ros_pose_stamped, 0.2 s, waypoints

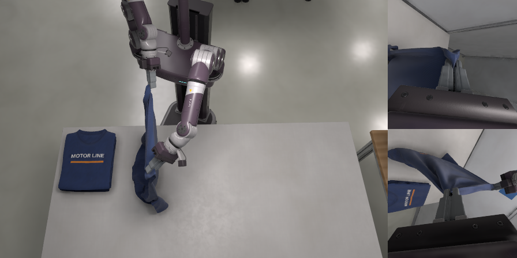R 338 8 523, 64 28 -72, 31 76 57, 4. L 693 159 505, 73 -42 -54, 23 -59 77, 7. Base. Camera 1006 475 1732, -40 -16 -90, -36 93 -1
right_pose: {position: {x: 0.3381, y: 0.0078, z: 0.5228}, orientation: {x: 0.250, y: 0.892, z: 0.240, w: 0.291}}
right_gripper: {position: 0.0044}
left_pose: {position: {x: 0.6928, y: 0.1587, z: 0.5045}, orientation: {x: 0.833, y: 0.276, z: 0.318, w: 0.359}}
left_gripper: {position: 0.0066}
base: {forward: 0.0000, left: 0.0000, turn_left: 0.000}

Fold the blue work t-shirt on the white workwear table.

right_pose: {position: {x: 0.3199, y: 0.0516, z: 0.4817}, orientation: {x: 0.255, y: 0.906, z: 0.251, w: 0.227}}
right_gripper: {position: 0.0033}
left_pose: {position: {x: 0.6748, y: 0.2014, z: 0.4643}, orientation: {x: 0.850, y: 0.269, z: 0.304, w: 0.336}}
left_gripper: {position: 0.0031}
base: {forward: 0.0000, left: -0.0001, turn_left: -0.001}
